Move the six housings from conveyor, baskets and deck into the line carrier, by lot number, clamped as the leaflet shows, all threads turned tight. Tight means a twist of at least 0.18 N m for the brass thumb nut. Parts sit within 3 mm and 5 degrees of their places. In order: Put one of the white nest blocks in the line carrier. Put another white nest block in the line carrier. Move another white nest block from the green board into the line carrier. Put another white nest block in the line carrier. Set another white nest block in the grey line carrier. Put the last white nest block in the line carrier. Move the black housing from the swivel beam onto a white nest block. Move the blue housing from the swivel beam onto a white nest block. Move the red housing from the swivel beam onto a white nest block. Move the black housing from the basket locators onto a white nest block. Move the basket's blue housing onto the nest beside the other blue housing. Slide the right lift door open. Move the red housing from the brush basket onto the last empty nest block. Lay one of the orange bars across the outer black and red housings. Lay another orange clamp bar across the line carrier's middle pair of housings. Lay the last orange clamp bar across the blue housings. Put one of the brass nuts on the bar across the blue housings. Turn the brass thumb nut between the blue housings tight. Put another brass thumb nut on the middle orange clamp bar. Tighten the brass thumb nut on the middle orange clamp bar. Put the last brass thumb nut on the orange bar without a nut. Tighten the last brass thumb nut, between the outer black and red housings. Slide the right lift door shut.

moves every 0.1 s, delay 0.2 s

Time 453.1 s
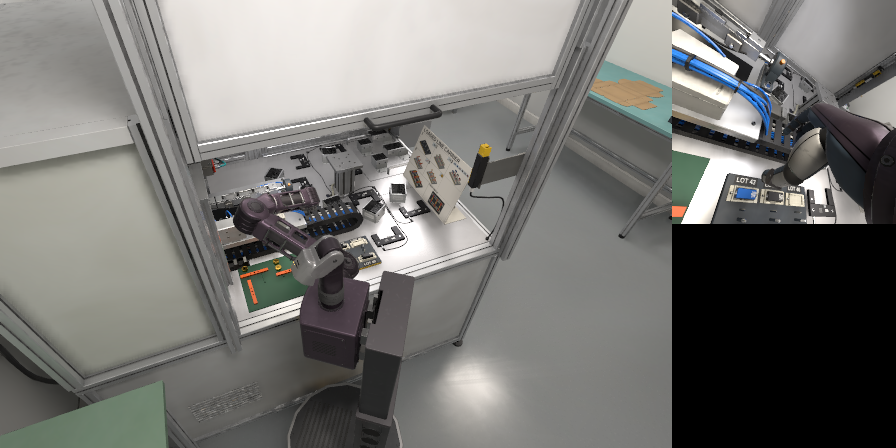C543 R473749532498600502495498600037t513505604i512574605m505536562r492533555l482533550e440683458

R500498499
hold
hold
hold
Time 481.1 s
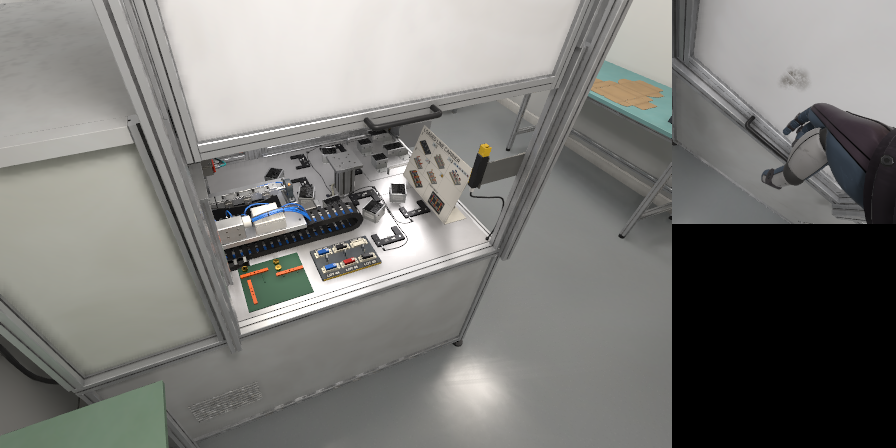C543 R479753817501600499540499408037t513505604i512574605m505536562r492533555l482533550e483685897

hold
Rt500498500i501502500m500500503r500500501
Rt500494501i502507501m499503518r499499511l501499505
Rt500488500i504511500m498520536r498509533l501501523
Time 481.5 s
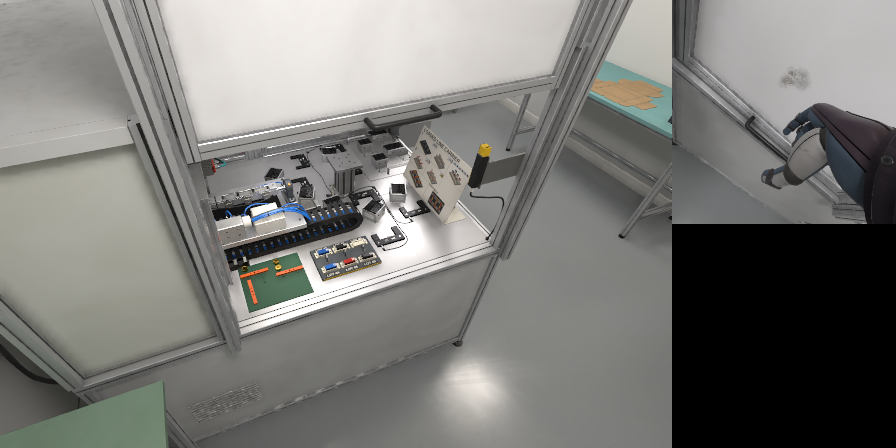C543 R479753817501600500540499408037t513505604i513574605m505536563r492533556l482533550e484685897

Rt500487499i504510499m498547538r497539545l498521539
Ri503508498m499545525r498554535l494546534
Rt500495499m500535508r499548515l493554514
Rm500516500r501523501l497535499
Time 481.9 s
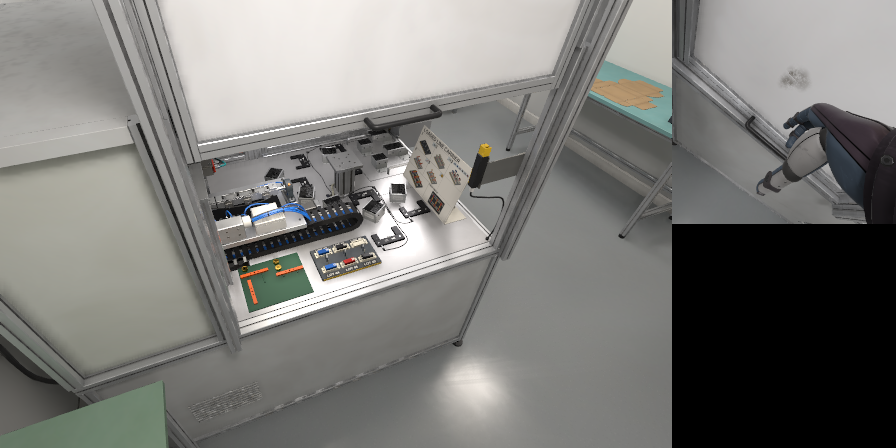C543 R479753817501600499540499408075t512491604i517586605m503573605r489563602l480550589e484685897

Rr500510498l499516494
R499500501t500506501i500493501m500493500r500497499l501498501
R499506498497501499500t500511501i500491501m500488500r500490499l500496502
R499513495493501497500t500508501m500488500r500489500l500495502
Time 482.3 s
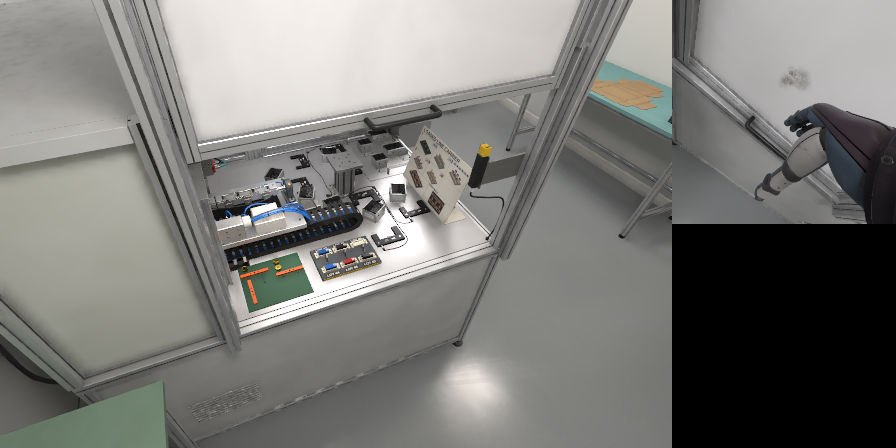C543 R479753817501600499540499408080t513491604i517587604m503587605r489588602l477584588e484685897

R498522491488502496500t500506500i500494500m500495500r500495500l500496502
R498527488485503495500t500501500i500499500m500499500r500497500
R497531486483503495500t500506501i500496501m500499500
R497533486482502494500t500503500i500498500
